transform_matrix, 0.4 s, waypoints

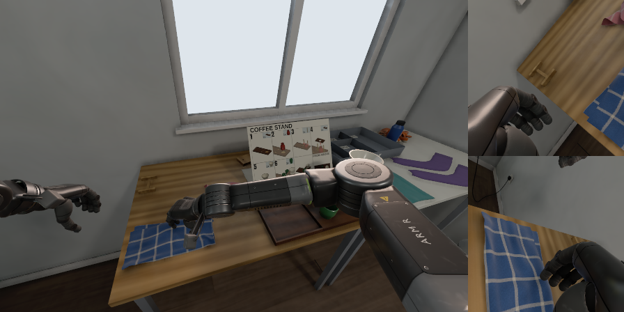R 479 93 856, 14 10 -99, 48 86 15, 44, tips 15 17 124, 21 77 126, 4 76 125, -12 77 122, -28 79 109. L 476 333 953, -1 0 -100, -98 21 1, 45, tips 15 -17 125, 21 -76 125, 4 -77 126, -13 -77 122, -28 -79 109. Base. Camera 126 -11 1353, 82 -13 -55, -14 -99 1
right matrix: -0.866 0.480 0.141 0.479 0.494 0.864 0.095 0.093 -0.076 0.152 -0.985 0.856; gripper: 0.044; thumb: 0.015 0.017 0.124; index: 0.021 0.077 0.126; middle: 0.004 0.076 0.125; ring: -0.012 0.077 0.122; little: -0.028 0.079 0.109
left matrix: -0.206 -0.978 -0.006 0.476 -0.978 0.206 0.005 0.333 -0.003 0.007 -1.000 0.953; gripper: 0.045; thumb: 0.015 -0.017 0.125; index: 0.021 -0.076 0.125; middle: 0.004 -0.077 0.126; ring: -0.013 -0.077 0.122; little: -0.028 -0.079 0.109
base: 0.000 0.000 0.000

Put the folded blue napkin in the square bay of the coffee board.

right matrix: -0.996 0.075 0.038 0.494 0.076 0.996 0.040 0.128 -0.035 0.042 -0.999 0.847; index: 0.021 0.076 0.126; middle: 0.004 0.077 0.125; ring: -0.012 0.077 0.121; little: -0.027 0.079 0.109
left matrix: -0.206 -0.979 -0.006 0.476 -0.979 0.206 0.005 0.333 -0.004 0.007 -1.000 0.953; gripper: 0.044; middle: 0.004 -0.076 0.126; ring: -0.013 -0.076 0.122; little: -0.027 -0.079 0.109
